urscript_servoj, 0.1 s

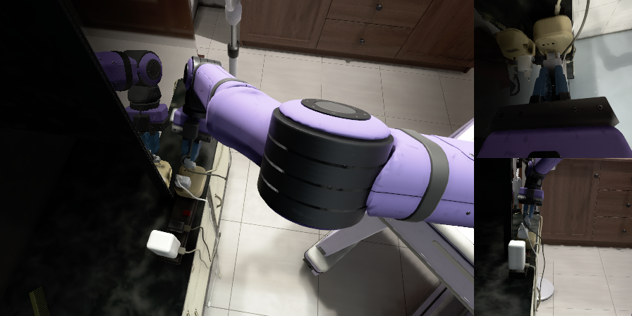R joints 37 80 -52 81 -87 -87 24, 613 -652 140, 52 35 -78, -62 78 -7, 11. Camera 725 -328 761, -28 -35 -89, -80 60 2
servoj([0.6426, 1.3923, -0.9015, 1.4077, -1.5101, -1.5255, 0.4273])
rq_move(225)

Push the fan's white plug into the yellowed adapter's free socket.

servoj([0.6450, 1.3971, -0.8995, 1.3999, -1.5095, -1.5240, 0.4308])
rq_move(232)
